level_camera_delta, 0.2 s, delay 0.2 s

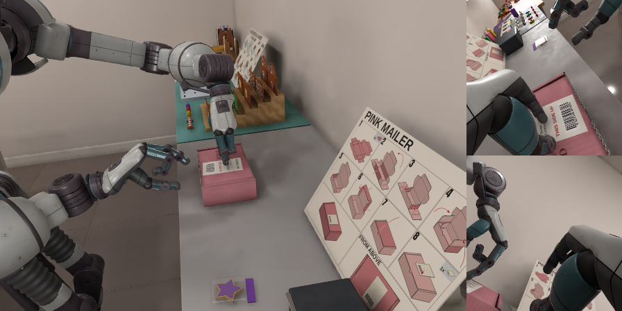R -175 432 792, 89 44 14, 44 -90 6, 31, tips 21 23 153, 22 93 155, 9 55 93. L -68 479 965, -1 100 7, -23 -7 97, 12, tips 22 -35 153, 23 -82 155, 9 -54 93. Base. Camera 571, -4 45 89, 100 9 0

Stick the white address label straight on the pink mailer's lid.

R500501500500500500501t500499500i500500500m500500500 L521515502500500500499t499500500i500501499m500501499 B500500500
